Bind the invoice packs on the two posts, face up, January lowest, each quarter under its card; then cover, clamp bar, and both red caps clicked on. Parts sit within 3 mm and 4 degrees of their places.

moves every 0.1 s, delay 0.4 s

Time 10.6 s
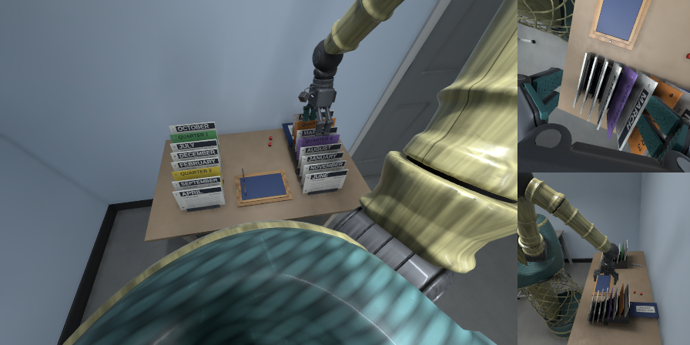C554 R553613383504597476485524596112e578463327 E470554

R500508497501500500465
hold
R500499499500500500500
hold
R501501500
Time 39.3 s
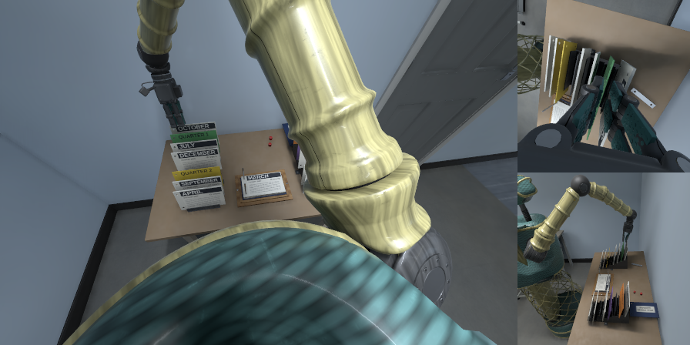C554 R419615395504597475485525596013e486487342 E470554

hold
hold
hold
R500500500
hold
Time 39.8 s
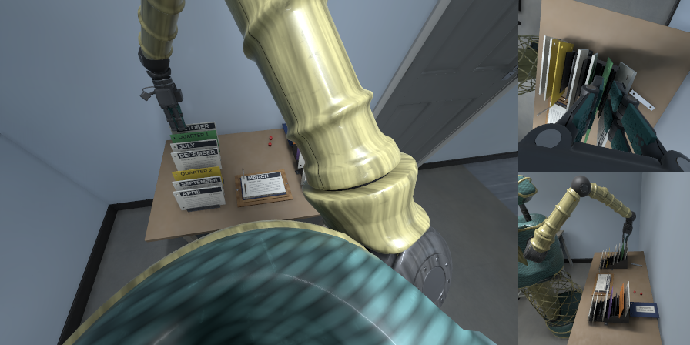C554 R418617395504597476485524596013e485488343 E470554

hold
hold
R501508497
R501517495
R501519495
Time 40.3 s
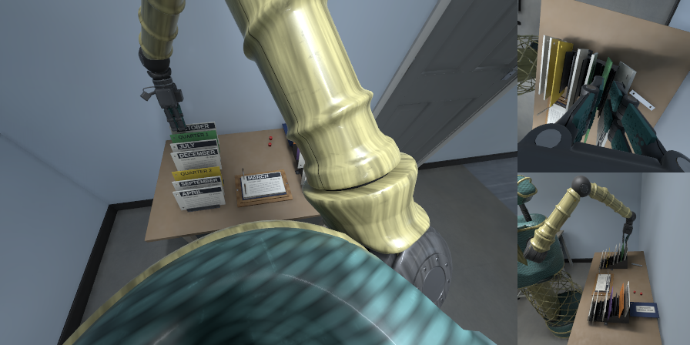C554 R418617395504597476485524596013e485488343 E470554

R500515497
R500507498
hold
R500499499
R500500499500500500487
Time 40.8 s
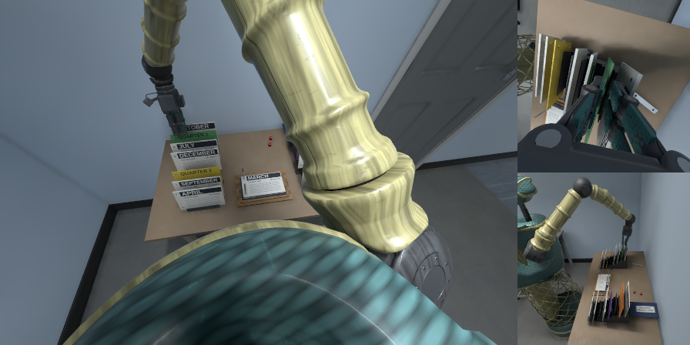C554 R419623393504597476485525596013e484490344 E470554

R500500500
hold
hold
hold
hold
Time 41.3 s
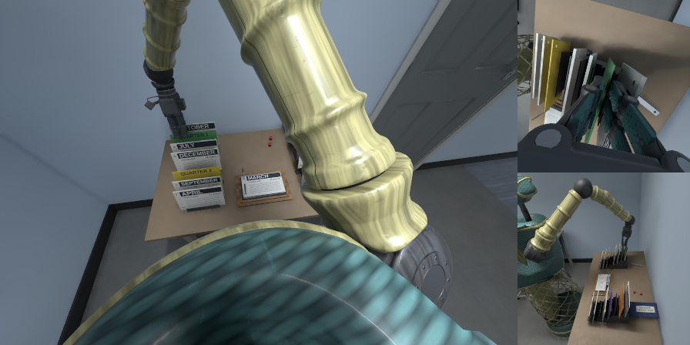C554 R419625393504597476485524596012e483491344 E470554

hold
hold
R499499500
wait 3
R501486503e501493493
R502471507
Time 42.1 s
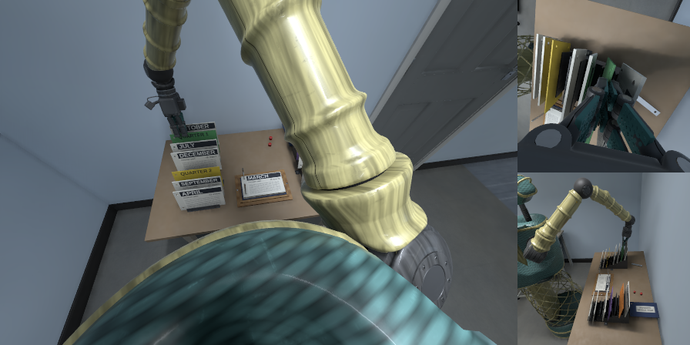C554 R418625393504597476485525596002e483491344 E470554

R507460511
R512455513
R519456512498500499500
R526461508495500499500
R536477501489500498500
R545494494484500497500
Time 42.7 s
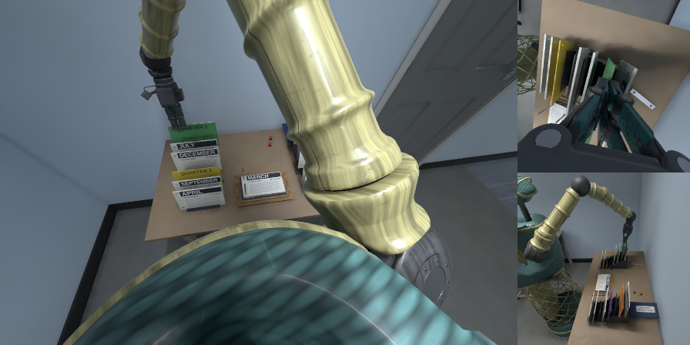C554 R419617395503597476485524596002e487486342 E470554

R548505490482500497500
R548507489481500496500e527508522
R548507488481500496500e525511522
R548507487482500496500e526512521
R548508488482499497500e526513521
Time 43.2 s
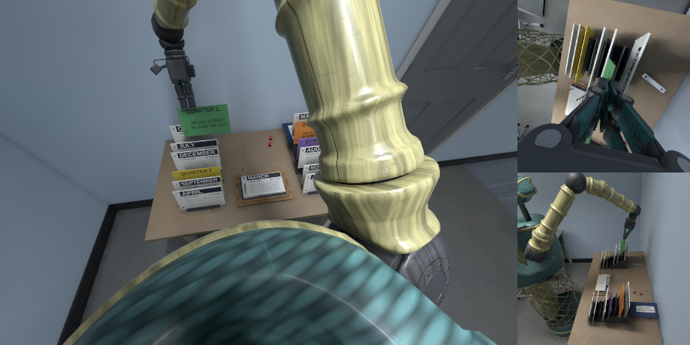C554 R437598398505593463486538592002e502480345 E470554

R547509489481499497500
R541514488482500496500
R534519488483500496500
R526524487484500497500
R520528487485500497500
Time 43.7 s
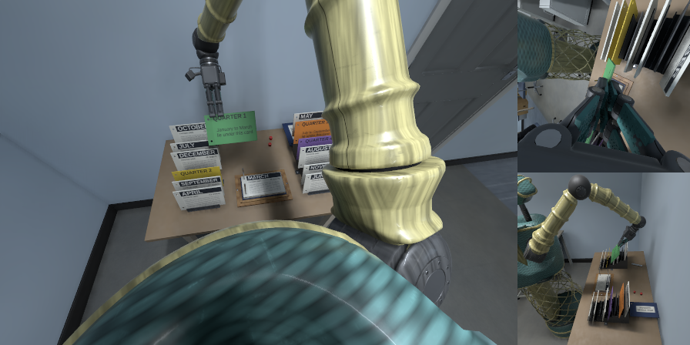C554 R463602392510575434489566574002e518485356 E470554

R515531487486500497500
R511534488486500498500
R509535488487500498500e493537521
R508535488487500498500e491538519
R507534487488500498500
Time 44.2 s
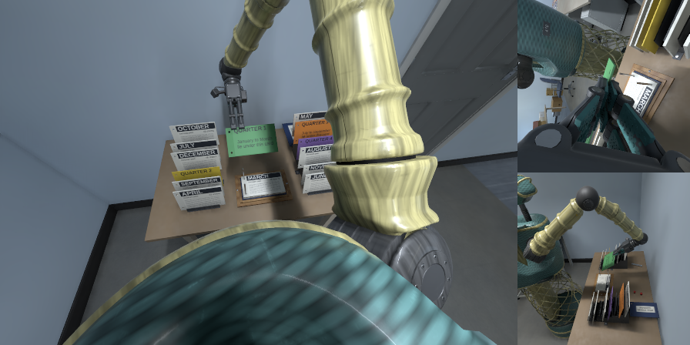C554 R479611386513553416492585552002e525498368 E470554

R507534487488500498500
R508534488488500498500
R508533489488500498500
R506528490490500498500
R505522492492501498500
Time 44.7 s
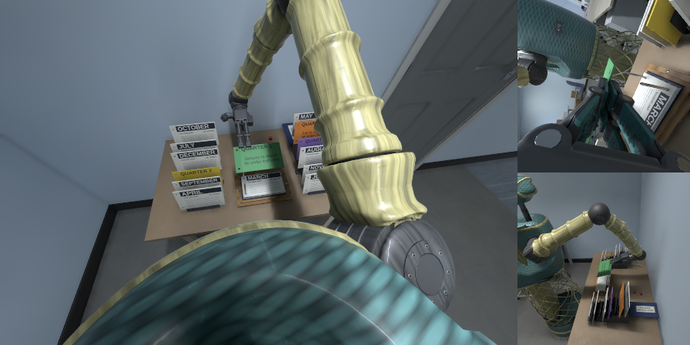C554 R486632378515527405497596526002e522518379 E470554

R503512495
R501503498499500500500
hold
hold
hold
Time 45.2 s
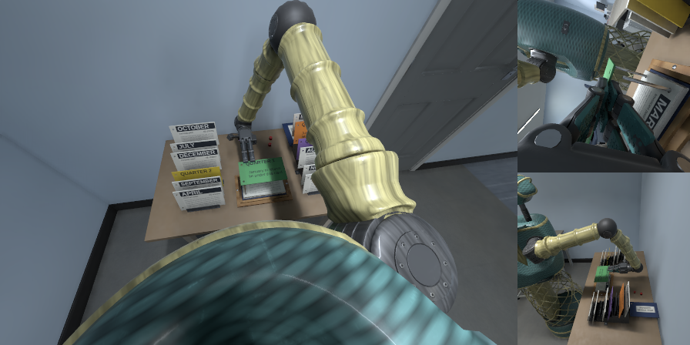C554 R489648373515506401500600506002e520539386 E470554

hold
R500503500499500500500
R501506500
R501510500
R500513500
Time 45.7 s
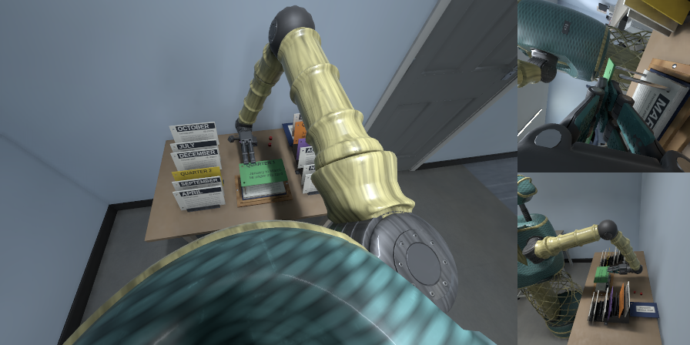C554 R490649372515505401500600505002e520540387 E470554

R500516499e495514502
R500519499501500500500e494515502
R500524499e494518502
R500526500501500501500e495520502
R500522500
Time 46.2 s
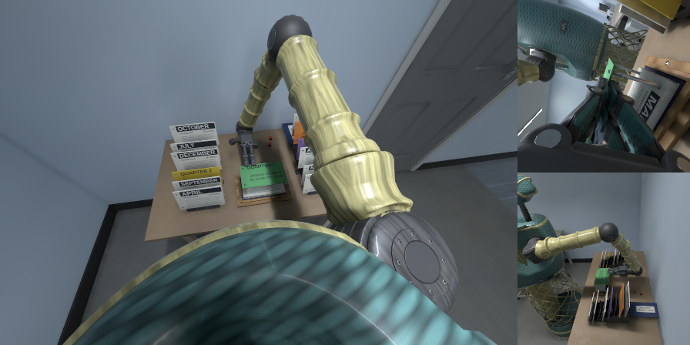C554 R490654373515504401500600504002e520544388 E470554

R499515499501500500500
R499508499
hold
hold
hold
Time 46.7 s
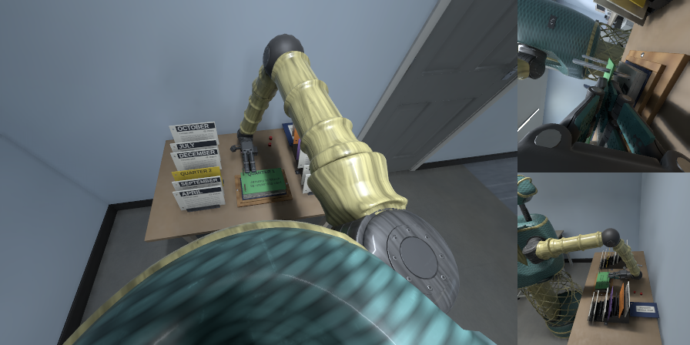C554 R490666372515505401499600505002e517554389 E470554

R500499500500500500510
R500499499500500500507
hold
R500500500
R504500506
R511499515
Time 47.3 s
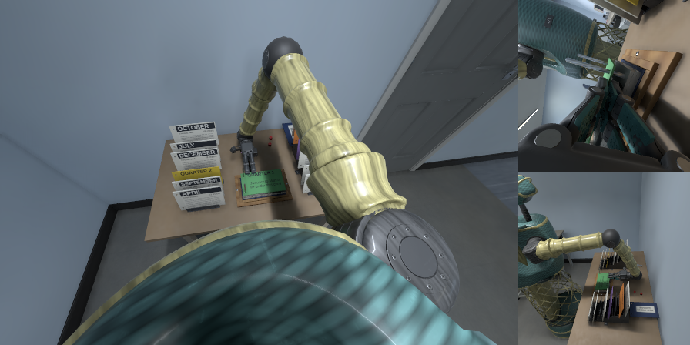C554 R490667373515506401499600506004e516556389 E470554

R512491517503500500500
R506479511509500501500
R498468502514500502500
R492462493516500503500
R487462490517500503500e502434481
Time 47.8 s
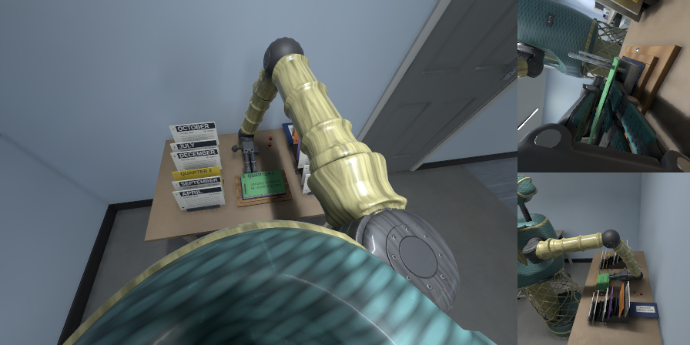C554 R492667376515506401499600506013e518556389 E470554

R484464489518500503500
R481467488518499502500
R478470486518499502500
R474474485518500503500
R470479483517500503500
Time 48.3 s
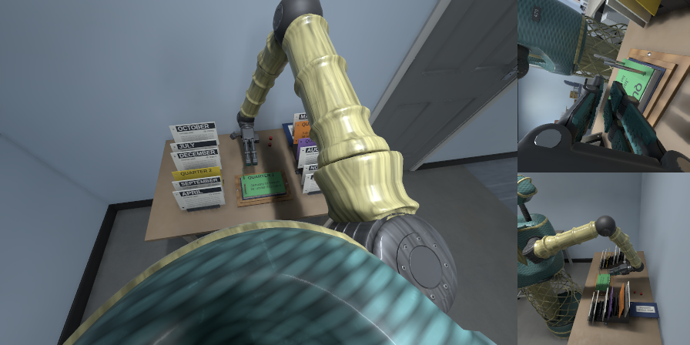C554 R492653377514527405496596527013e522530384 E470554

R466484482517500503500
R462488480518500503500e478463466
R459492478517500503500e473468465
R455496477517500503500
R454499478516500503500
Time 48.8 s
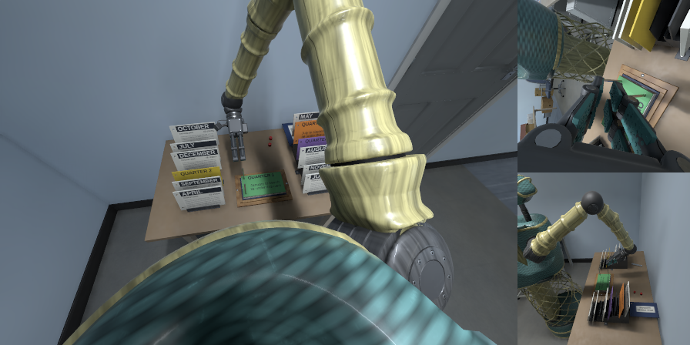C554 R478636368512561422491579560013e519500369 E470554

R454501478516500503500
R454502477516501503500
R454502477515501503500e460486459
R457506477514500503500e459491459
R461513478513500502500e460497463
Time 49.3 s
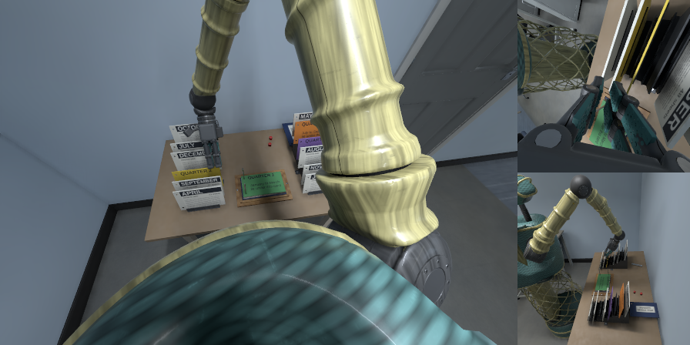C554 R455633357509583446487555582013e504484350 E470554

R471518482510500502500
R484520487506500502500
R495516493
R499508498
hold
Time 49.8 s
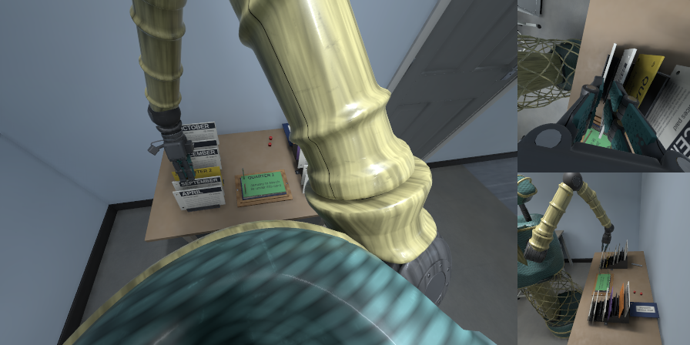C554 R431636345505596471485530594013e482479329 E470554

hold
R501508497
R501517496
R500519496
R500515497
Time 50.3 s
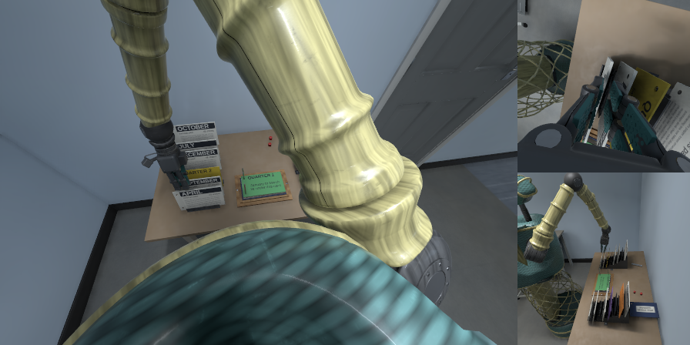C554 R426643341504597476485524596013e475481326 E470554

R501508497
hold
R500499500
R500499500500500500487
hold
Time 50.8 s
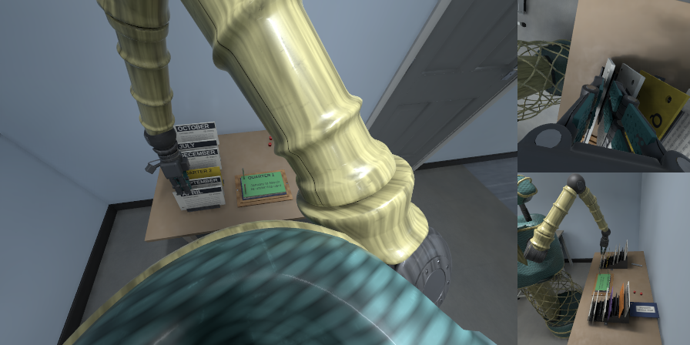C554 R427649339504597476485524596013e472486329 E470554

R500500500
hold
hold
hold
R500486504
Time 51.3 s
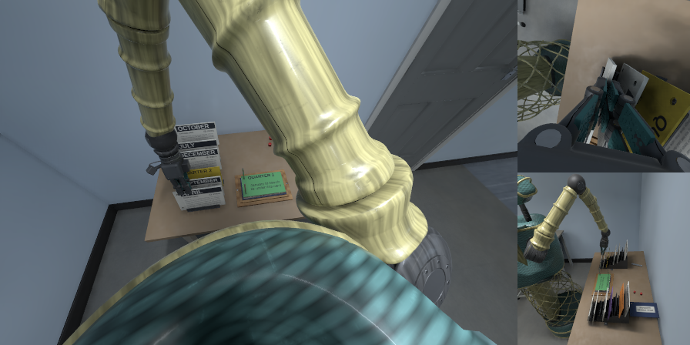C554 R427650339504597476485524596005e472486329 E470554

R502472508
R507460511
R512455513e526471484
R516454515499499499500
R522458515496500499500
R532469516490500498500
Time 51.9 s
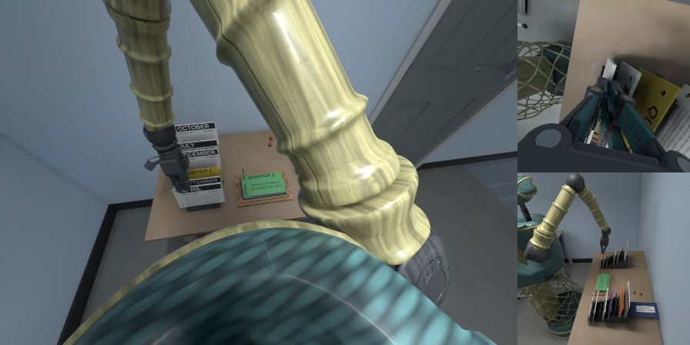C554 R427644341503597475486525596004e476482328 E470554

R540480517485500497500
R544488517483500497500
R544491515482500497500e537511537
R544492514482500496500
R544492514482500496500
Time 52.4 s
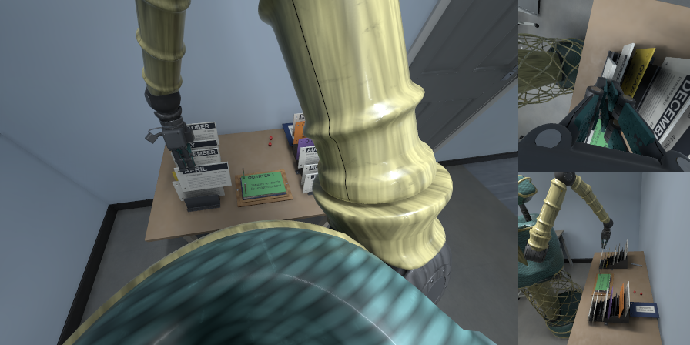C554 R438622349504595469485531594004e495470327 E470554

R544492515482500496500
R543494515482500496500
R538499514482499497500e521524529
R532505512482499497500
R524511511484500497500
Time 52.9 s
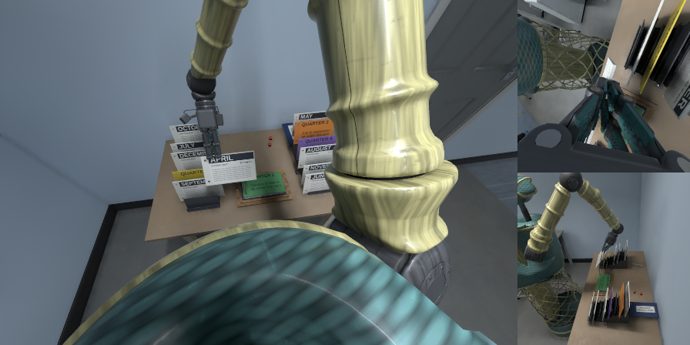C554 R462617357509580440488560579004e516475346 E470554

R519517510485500497500
R513522508485500497500
R508526507486500497500
R506528507487500498500
R505529506487500498500
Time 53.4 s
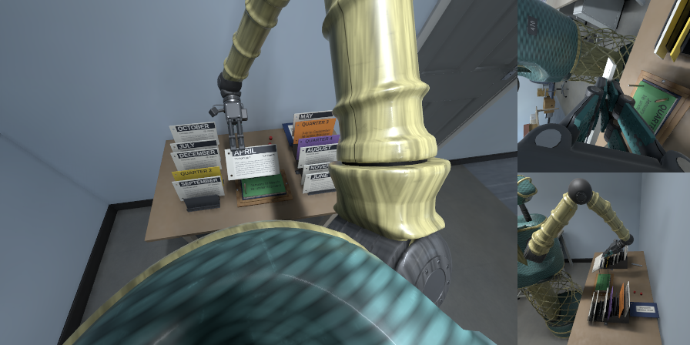C554 R481617364512556418491583556004e528488361 E470554

R505529506487500498500
R505529506487500498500e490546520
R505528506487500498500
R505527506487500497500
R505524505489500498500
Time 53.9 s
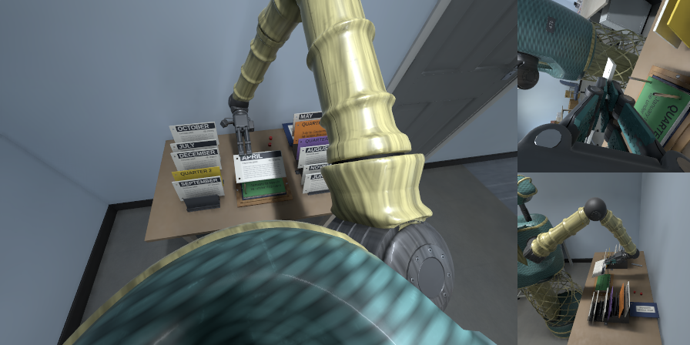C554 R487631368514532406495595532004e525511376 E470554

R503519504492501499500
R501510501496501499500
R500502499
hold
hold
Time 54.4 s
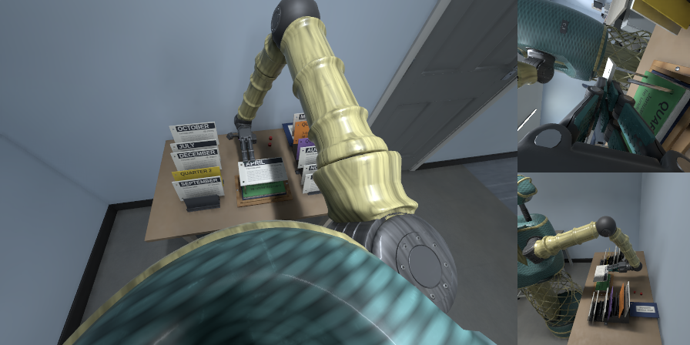C554 R489646372515508401499600508004e521536386 E470554

R500502500500499500500
R501505501
R500509500
R500512499
R500516499
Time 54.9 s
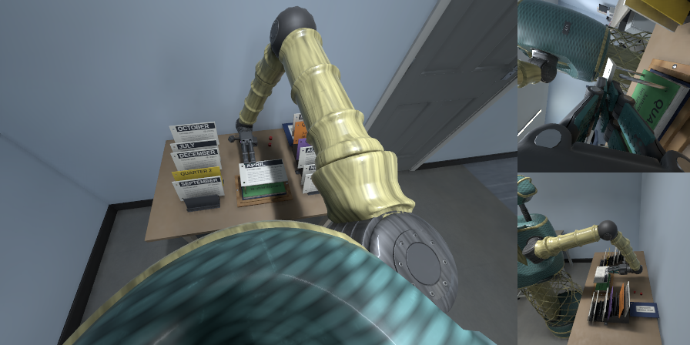C554 R490649372514505401500600505004e521540387 E470554

R500519500501500500500
R500523500
R500525500501500500500e493520502
R500521499e493516501
R499515499501500500500
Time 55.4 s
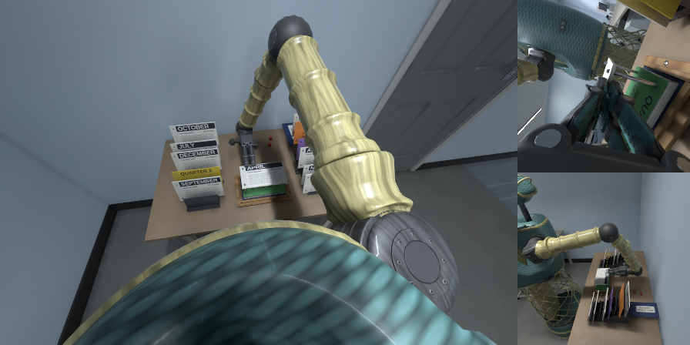C554 R490655373515505401500600505004e520546388 E470554

R500507499
R500501500
hold
hold
R500500499500500500510
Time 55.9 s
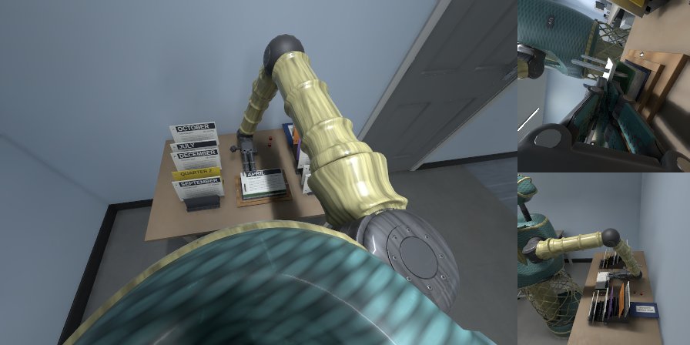C554 R490667372515506401499600506004e517555389 E470554

R500500499500500500507
hold
hold
R503499506
R511498516
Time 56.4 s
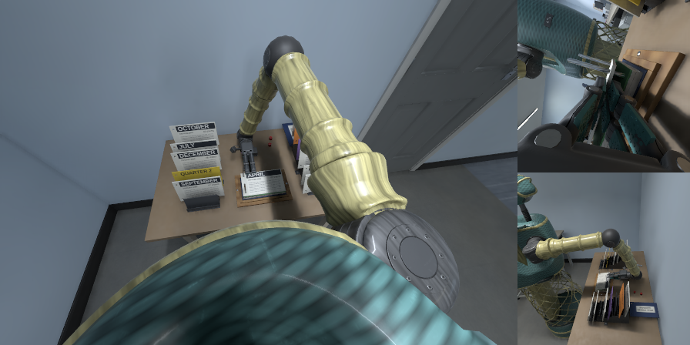C554 R490667372515507401499600507015e517555389 E470554

R517491523503500500500
R520480524508500501500
R520467523513500502500
R519459520516500503500
R518456519518500503500e521437485
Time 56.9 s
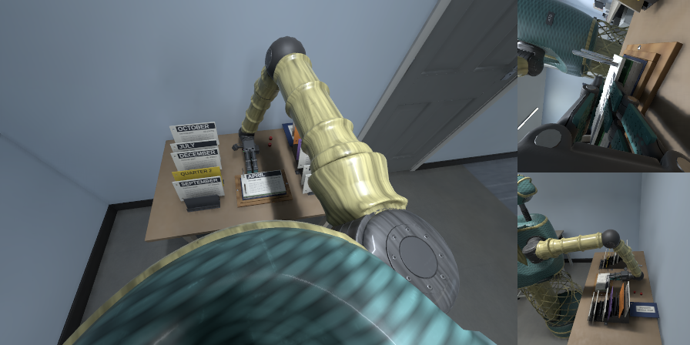C554 R493666377515507401499600507013e519556389 E470554

R518456520518500502500
R518457520518499502500
R519457520518499503500
R520459520518499503500
R522463521518499503500
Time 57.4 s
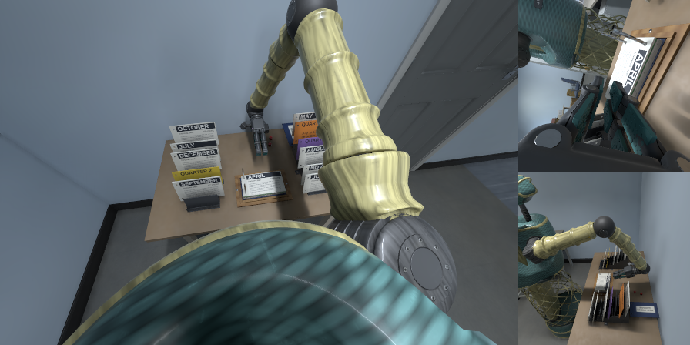C554 R504647389513535407495594534013e530531385 E470554

R524467521518500502500
R527470521518500502500
R529473522518499503500
R531477523518499503500
R533481524518500502500e524475475
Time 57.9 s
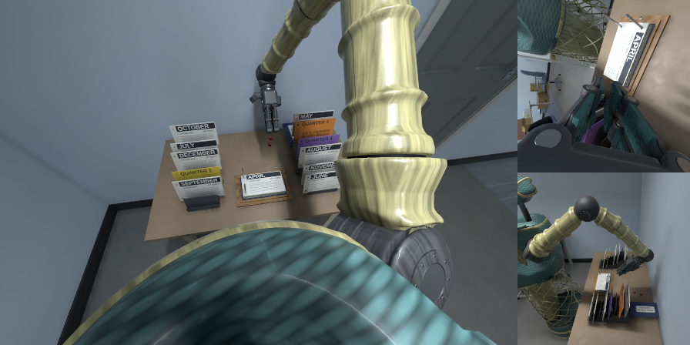C554 R514627400512562423490578561013e545502372 E470554

R535484524518500502500e524478476
R536488523518499502500e527482478
R538492523518500502500e528486479
R533500518515500502500e523492484
R522509510510499501500e515498492
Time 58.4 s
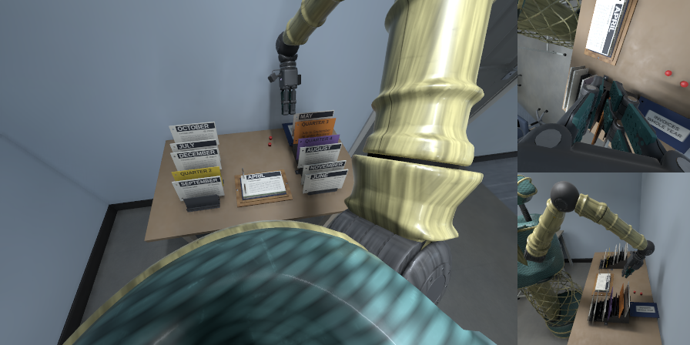C554 R533612414507587451487549586013e560484358 E470554

R511511504506500500500e507500498
Re502500500
hold
hold
R500500500
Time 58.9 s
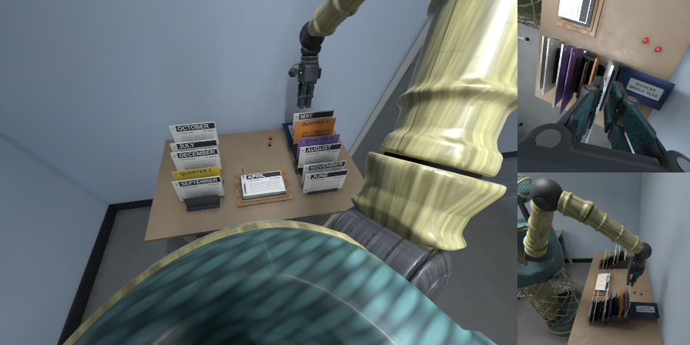C554 R549612423504597475485525596013e574479349 E470554

R500505499
R500513496
R500517495
R500517495
R500512497
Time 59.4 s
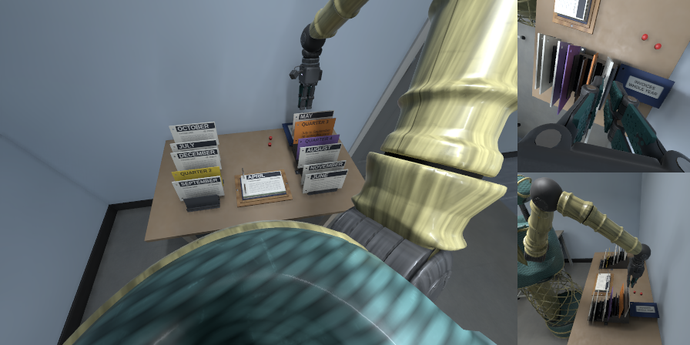C554 R550613423504597476485524596013e574479349 E470554

hold
R500500499
R499499499500499500487
hold
R500500500500500500500
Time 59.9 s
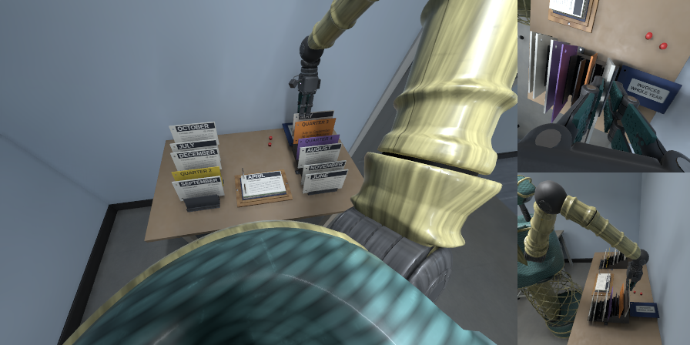C554 R550621421504597476485524596013e574481351 E470554

R500500500
hold
hold
R498485503
R496469507
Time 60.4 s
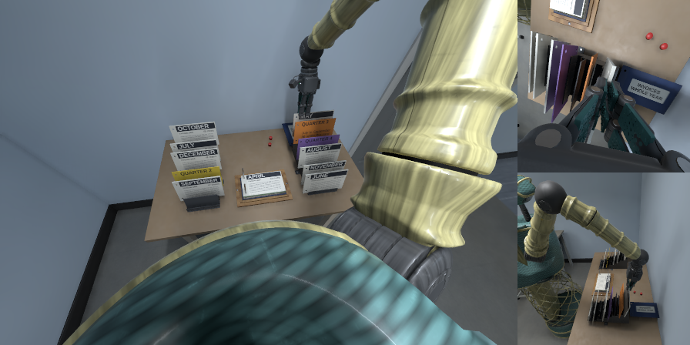C554 R550621421504597476485524596005e574481352 E470554

R491456509
R486450508
R480451504497500500500
R475460498493500499500
R471485485488500498500
R468508473483500497500
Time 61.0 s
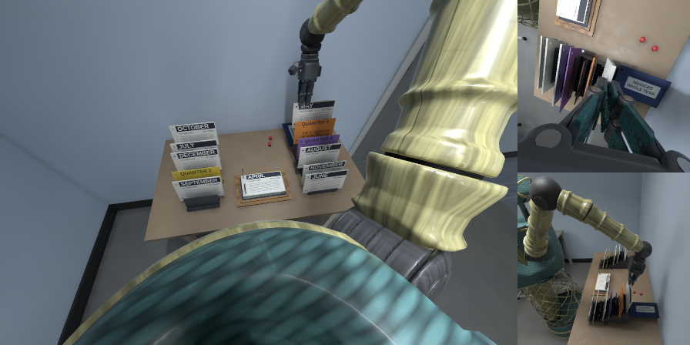C554 R548607424504597476485524596004e574478348 E470554

R468520467481500497500
R467521466481500497500
R468521465480500497500
R468522464480501497500
R468522465481501497500
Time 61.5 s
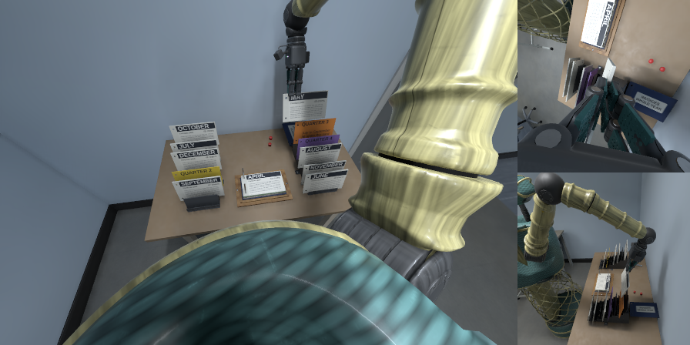C554 R535596419506592461486540591004e565475348 E470554

R469523466481500497500e472524523
R471524469481500497500e472528524
R473526472482501498500e475531525
R476528475483501498500
R479530477484501497500
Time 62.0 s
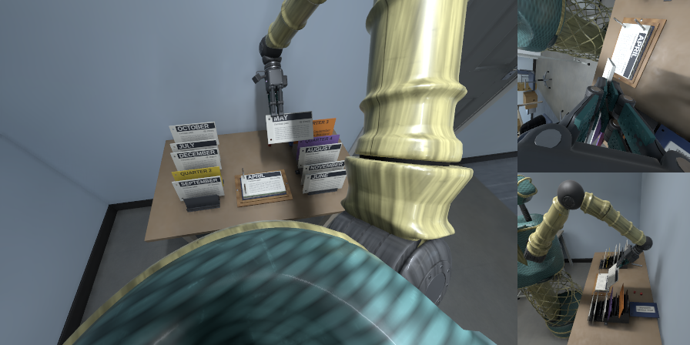C554 R516608398511569429490572568004e551485359 E470554

R481532479484501497500
R483533482485501498500
R483533484486500498500
R484532484486500498500
R484532484486501498500
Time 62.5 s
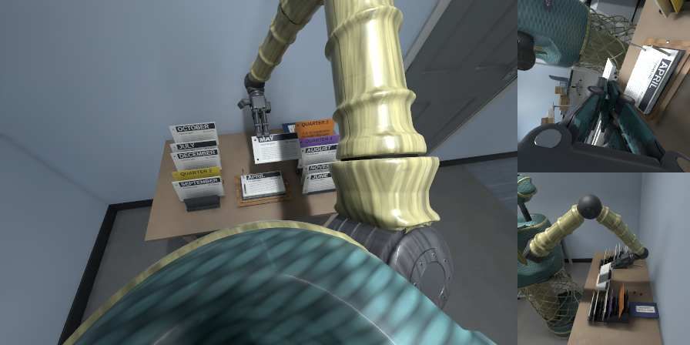C554 R502624385514542411494591542004e536502372 E470554

R485532484487501498500
R487527487489500498500
R490521489491500498500
R494511493495501499500e491518503
hold
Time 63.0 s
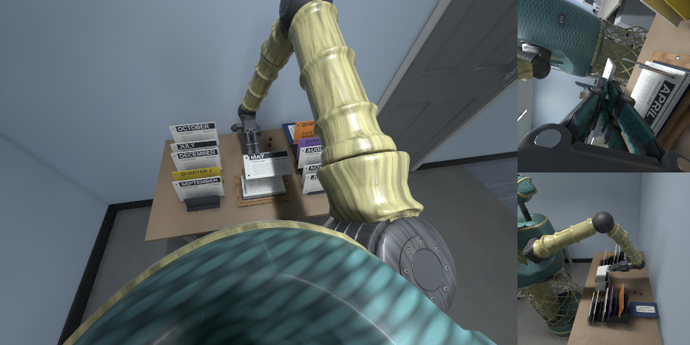C554 R494640377515518403498598518004e526527383 E470554

R500499500
hold
hold
R499502500
R499505500500499500500
